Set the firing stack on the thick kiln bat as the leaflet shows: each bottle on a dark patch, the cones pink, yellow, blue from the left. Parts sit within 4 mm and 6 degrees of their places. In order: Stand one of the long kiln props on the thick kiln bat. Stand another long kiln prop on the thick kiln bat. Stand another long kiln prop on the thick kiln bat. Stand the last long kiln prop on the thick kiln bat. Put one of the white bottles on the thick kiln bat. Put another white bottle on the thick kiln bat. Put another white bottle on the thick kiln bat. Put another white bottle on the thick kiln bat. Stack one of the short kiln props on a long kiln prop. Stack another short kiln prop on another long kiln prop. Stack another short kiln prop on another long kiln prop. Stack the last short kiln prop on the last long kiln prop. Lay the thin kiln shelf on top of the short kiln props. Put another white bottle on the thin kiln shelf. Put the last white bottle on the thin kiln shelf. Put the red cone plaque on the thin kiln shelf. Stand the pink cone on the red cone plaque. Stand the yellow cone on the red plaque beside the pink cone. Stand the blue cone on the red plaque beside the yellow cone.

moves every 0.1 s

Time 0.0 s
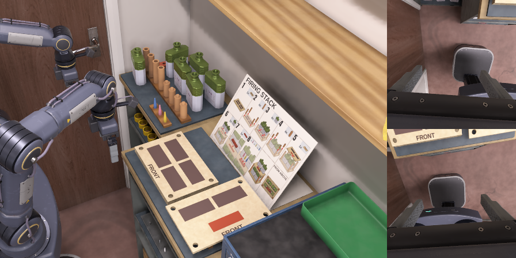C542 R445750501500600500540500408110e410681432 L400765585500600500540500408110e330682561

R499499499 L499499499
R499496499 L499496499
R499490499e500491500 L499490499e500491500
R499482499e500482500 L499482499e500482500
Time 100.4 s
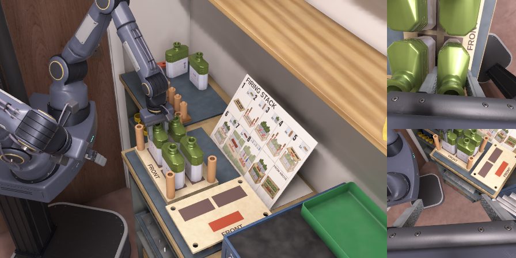C542 R437718463521584550592500461110e363672482 L477792559500600500411500454046e441681605

hold
hold
hold
hold
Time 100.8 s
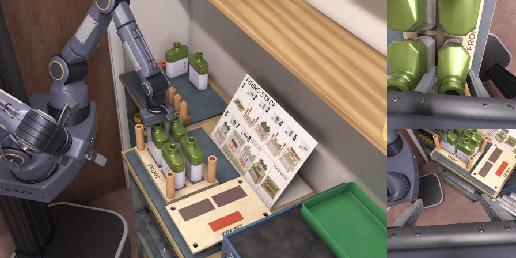C542 R437718463521584550592500461110e363672482 L477793559500600500411500454055e441681606

hold
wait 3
L499486501
L499471501
L500458502
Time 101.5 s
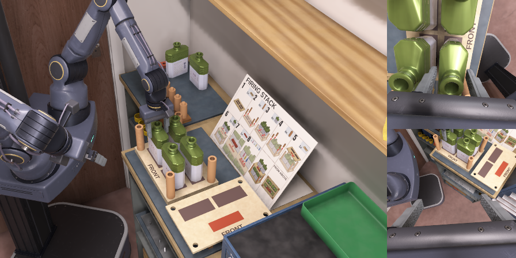C542 R437718463521584550592500462110e363672482 L477789559500600499411500454055e438679608

L501453506500500499500
L506460519499501499500
L511473533497501499500
L516490543496500498500
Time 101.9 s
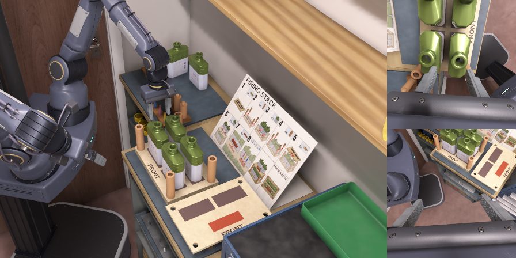C542 R437718462521584550592500462110e363672482 L479771564501600498411500455055e430675617

L518505547496500498494
L517516546496500498500
L517520544496500498500
L516522543497500498500
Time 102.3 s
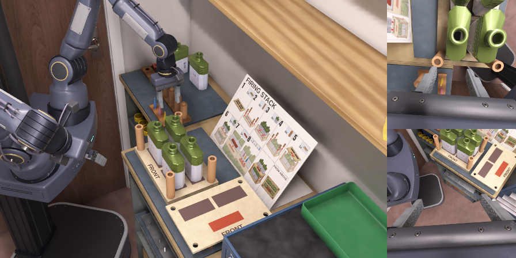C542 R437718463521584550592500461110e363672482 L488775586504599491411500455055e428676626

L516523543497500498500
L516522543496500497494
L516522542496500497500
L516523542497500497500
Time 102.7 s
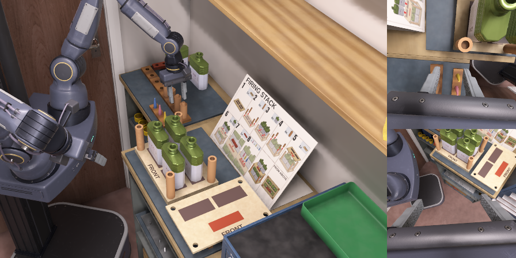C542 R437718463521584550592500461110e363672482 L495784602507599486411500455043e432679632

L515524539497499498500
L511522529498499498500
L506520517499500499500
L502512508499500499497
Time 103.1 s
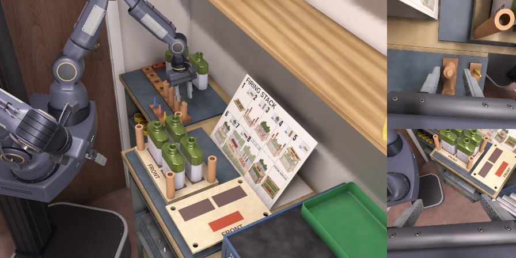C542 R437718463521584550592500461110e363672482 L500795617510598482411501455043e438685638

L500503502500500499497
L499499500500500500497
hold
L499500500500500500500
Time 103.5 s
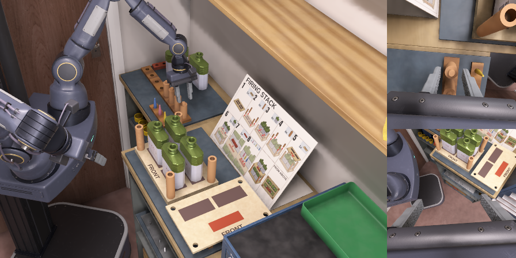C542 R437718463521584550592500461110e363672482 L501797618510598481411500455040e438686638

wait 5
L499499500
hold
hold
L498512500
L498524501
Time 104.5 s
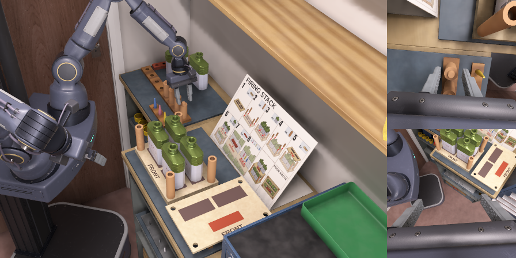C542 R437718463521584550592500461110e363672482 L501799617510598481411501455040e440686638

L499530501
L499528501
L499520501
L499511500
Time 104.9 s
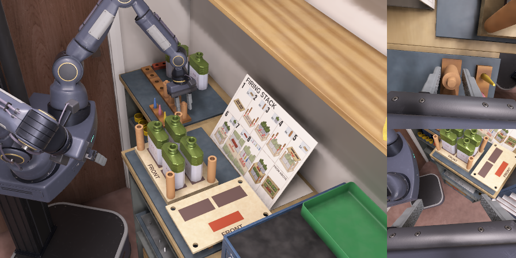C542 R437718463521584550592500461110e363672482 L501811618510598481411500455040e446692639

L499503500500500500500
hold
L499499500
L499500500500500500495
hold
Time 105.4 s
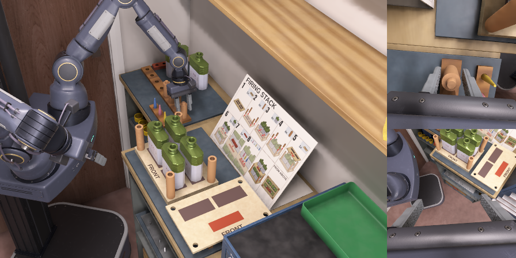C542 R437718463521584550592500461110e363672482 L500811618510598481411500455040e447693639

hold
hold
hold
L499499500500500500495
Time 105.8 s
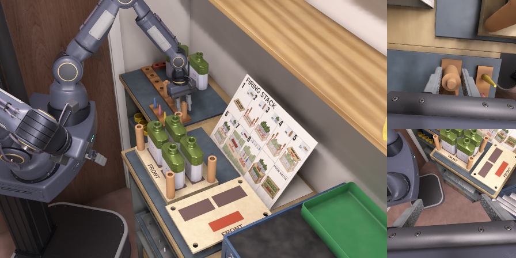C542 R437718463521584550592500461110e363672482 L500811618509598481411500455035e447693639

hold
L499499500500500500495
hold
L499499500500500500495
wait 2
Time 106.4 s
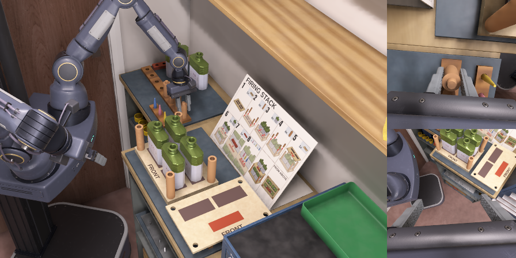C542 R437718463521584550592500461110e363672482 L500811618509598482411500455030e447693639

L500490499
L500479497
L502469490
L504462481
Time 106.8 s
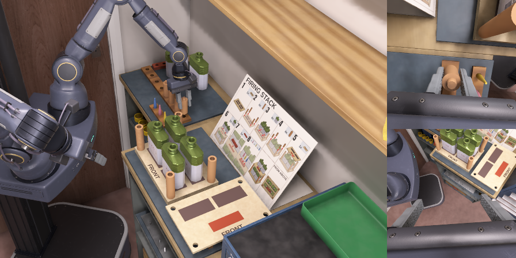C542 R437718463521584550592500461110e363672482 L501802615509598482411500455030e443689638

L507458473
L509457467
L510458464
L509462463
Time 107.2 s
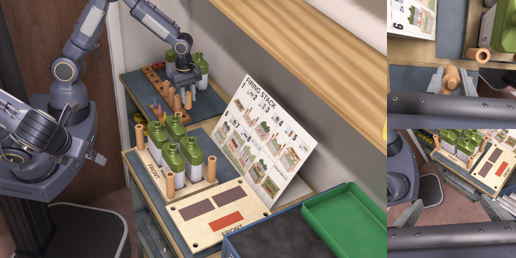C542 R437718463521584550592500461110e363672482 L505786602509598482411500455030e438683632

L511468458
L513477453
L514484451
L514485448
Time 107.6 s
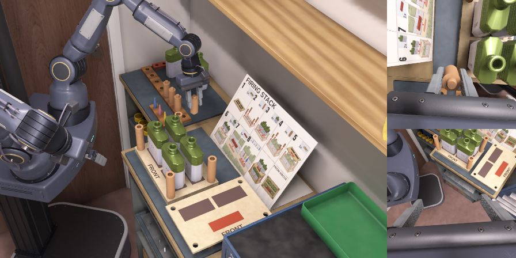C542 R437718463521584550592500461110e363672482 L511775580509598482411500455030e441683623

L514486448
L514486448
L514486448
L514487450
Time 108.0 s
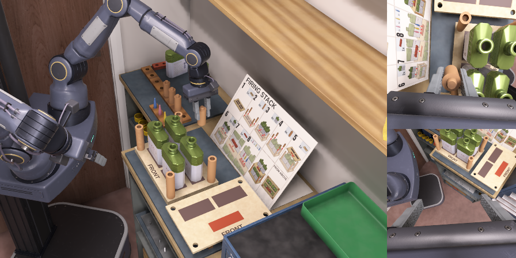C542 R437718463521584550592500461110e363672482 L518769557509598482411500455030e448687610

L514488449
L513491450
L513501450499499500500
L513513455
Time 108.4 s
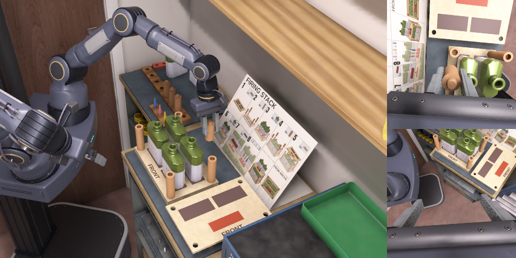C542 R437718462521584550592500461110e363672482 L524768535509598482411499454030e456695594

L509521468
L505521482
L502512494
L500504499
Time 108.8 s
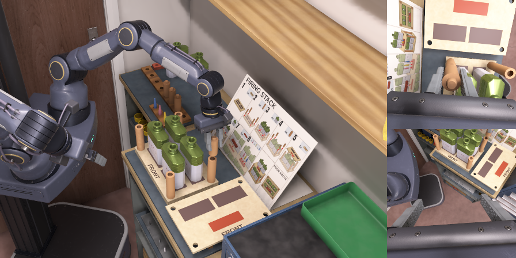C542 R437718463521584550592500461110e362672482 L526775528509598482411500454030e460703586

hold
hold
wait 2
L499498502
L499498503
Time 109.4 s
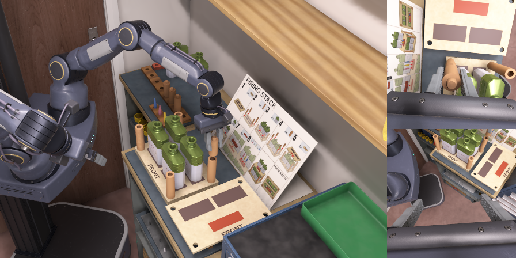C542 R437718462521584550592500461110e363672482 L526775528509598481411500454030e460703586

hold
hold
hold
L498505501500500499500
L497510501500501499500
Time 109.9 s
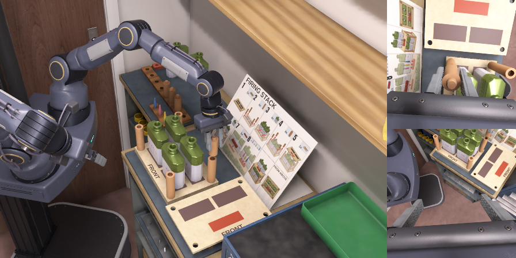C542 R437718463521584550592500461110e363672482 L526776528510598482411500454030e460703586

L497510501
L499508501
L499508501
L499508501
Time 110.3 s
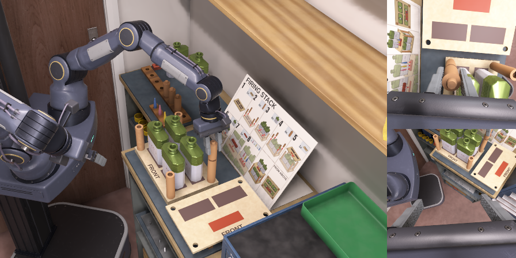C542 R437718463521584550592500461110e363672482 L526780528510598481411500455030e460704586

hold
hold
hold
L499500502500500500511
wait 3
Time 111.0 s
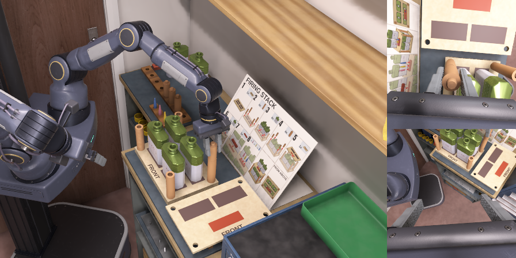C542 R437718462521584550592500461110e363672482 L525782528510598481411500455031e460704586

L500500501
hold
L499491501
L499477501
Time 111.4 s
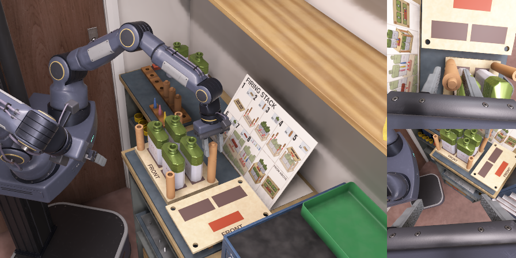C542 R437718463521584550592500461110e363672482 L526782528510598482411500455041e460704586

L497463505
L495456512
L491464525501500500500
L487483540502500501500
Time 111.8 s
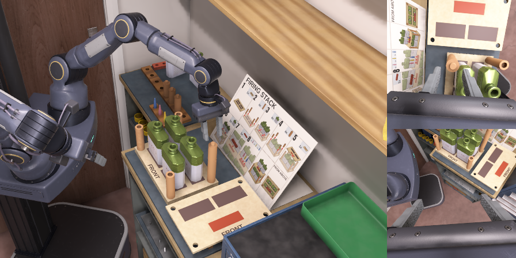C542 R437718462521584550592500462110e363672482 L524765533510598482411501455041e456696591

L485500550503500502500
L484510552503500502500
L483513552503500502500
L483514551503500502500
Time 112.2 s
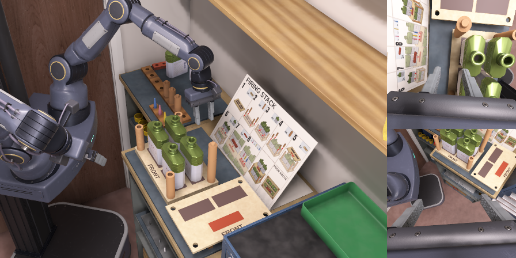C542 R437718463521584550592500462110e363672482 L517768555508599486411500455041e450688605

L483514551503500501500
L483514552503500501500
L484513551503500502500
L484514552503499502500
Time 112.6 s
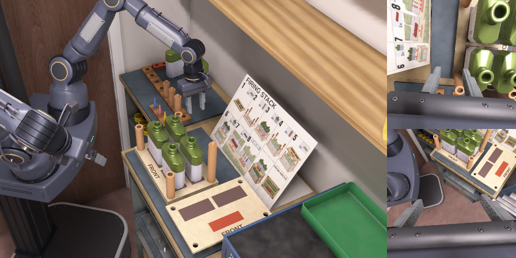C542 R437718463521584550592500462110e363672482 L511774576506599490411501455041e444684616

L484514551503499502500
L483514551
L483514550502500501500
L483516552503500501500
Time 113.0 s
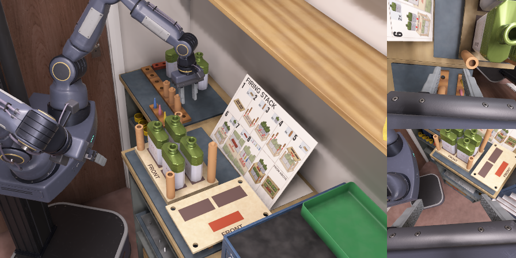C542 R437718463521584550592500462110e363672482 L505780595504600493411500454041e438681626

L484517551503500502500
L484517549503500502500
L484518548503500501500
L484519548503500501500
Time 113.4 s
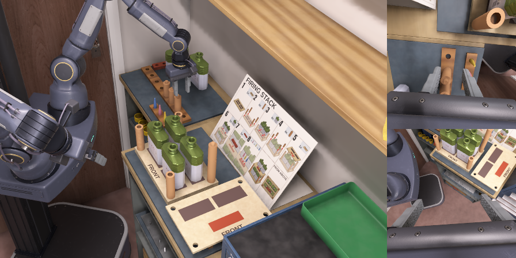C542 R437718463521584550592500462110e363672482 L497788619501600497411500454041e435681632

L487520540502500501500
L492521524502500501500
L496517511
L498508504
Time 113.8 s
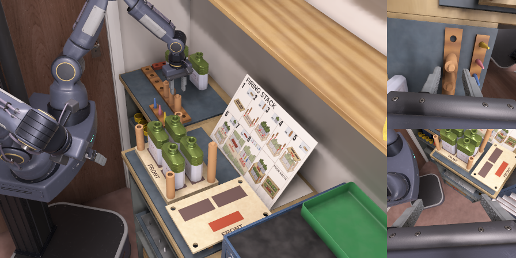C542 R437718463521584550592500461110e363672482 L494796631500600500411500454041e437684635

hold
hold
hold
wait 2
L500500499
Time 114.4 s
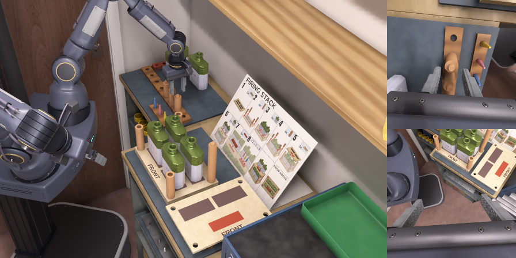C542 R437718463521584550592500462110e363672482 L494797631500600500411500454041e437684636

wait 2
L499499500
hold
L499501500
L499512500
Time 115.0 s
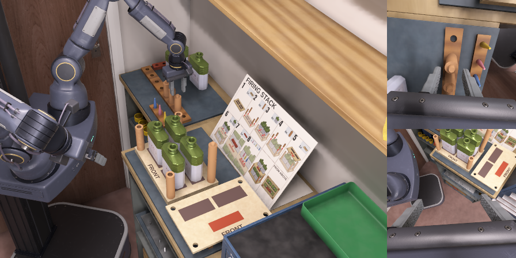C542 R437718463521584550592500461110e363672482 L494798631500600500411500454041e438684635

L499523500
L499528501
L499527501
L499519500
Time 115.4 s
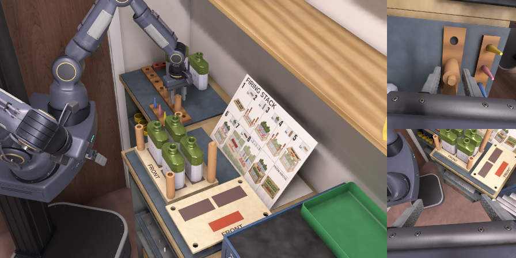C542 R437718463521584550592500461110e363672482 L494810631500600500411500454041e444689636

L499510500
L499503500
hold
hold
L499500500499500499495
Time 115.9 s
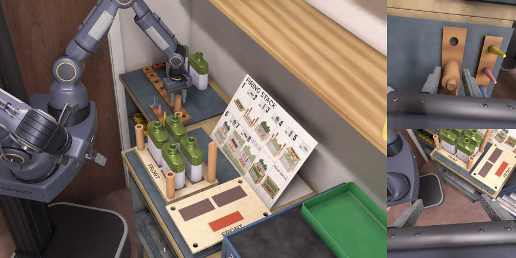C542 R437718463521584550592500461110e363672482 L494811631500600500411500454041e446690635

hold
L499499501500500500500
hold
L499499500500500500495
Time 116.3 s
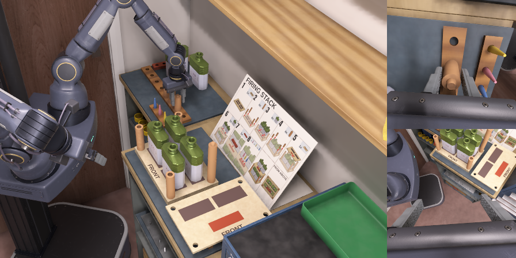C542 R437718463521584550592500461110e363672482 L494812631500600500411500454036e446690636

hold
L499500500500500500495
hold
L499500500500500500495
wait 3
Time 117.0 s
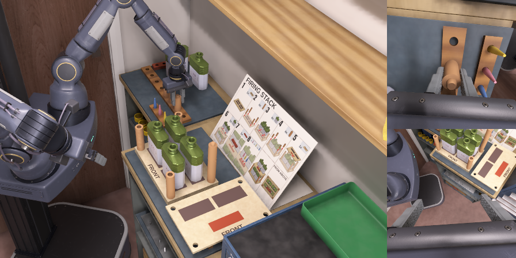C542 R437718463521584550592500461110e363672482 L494812631500600500411500454030e446690636

L499490500
L499480498
L500469489
L500461479
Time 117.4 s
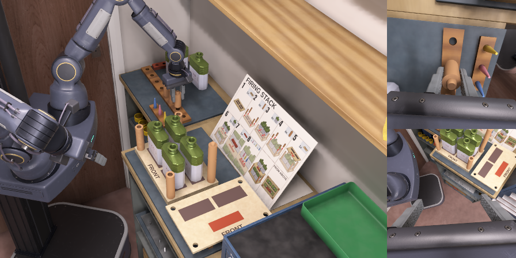C542 R437718463521584550592500461110e363672482 L494804629500600500411500454030e442687635

L500457470
L500459465
L501459462
L501459462
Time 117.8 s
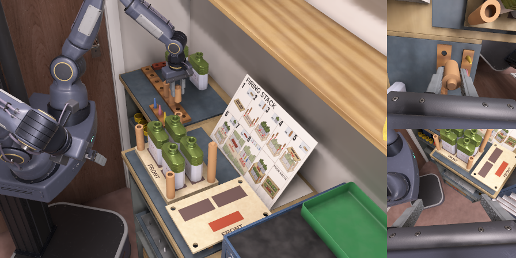C542 R437718463521584550592500461110e363672482 L494786615501600500411500454030e433680630

L501460463
L501462461
L501474457
L501489457
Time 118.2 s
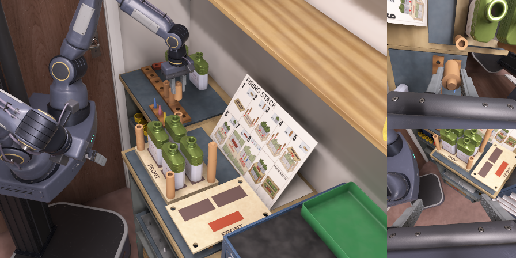C542 R437718463521584550592500461110e363672482 L495771598500600500411500454030e431677626

L500506466
L499516481
L499513493
hold
